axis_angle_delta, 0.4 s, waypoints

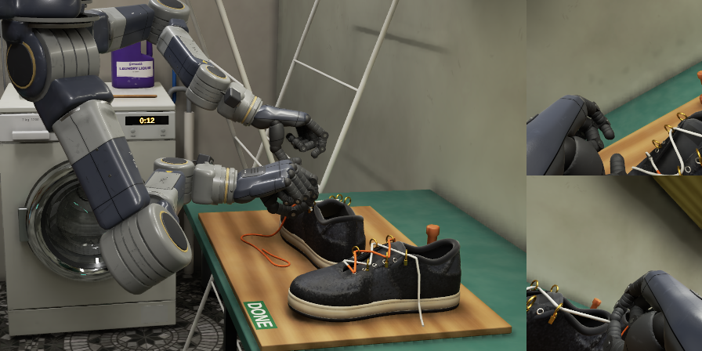R 491 -118 125, 75 -7 -65, 63 -22 75, 0, tips 17 41 107, 19 52 109, 6 45 63, -10 43 56, -22 42 51. L 535 64 158, 39 -24 -89, -91 4 -41, 9, tips 17 -30 107, 17 -65 108, 7 -43 74, -10 -40 66, -21 -39 60. Base. Camera 113 -1385 526, 22 94 -25, 98 -22 3

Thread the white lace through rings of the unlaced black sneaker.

right position: -2.2 -7.1 1.9; rotation: -0.58 0.69 -0.43 7.4; gripper: 0.0; thumb: 0.1 0.9 -0.6; index: 0.2 -0.9 -0.6; middle: 0.0 0.0 0.0; ring: 0.0 0.0 0.0; little: 0.1 -0.1 0.1
left position: 0.0 0.0 0.0; thumb: 0.0 0.0 0.0; index: 0.0 0.0 0.0; middle: 0.0 0.0 0.0; ring: 0.0 0.0 0.0; little: -0.1 0.0 -0.1
base: 0.0 0.0 0.0
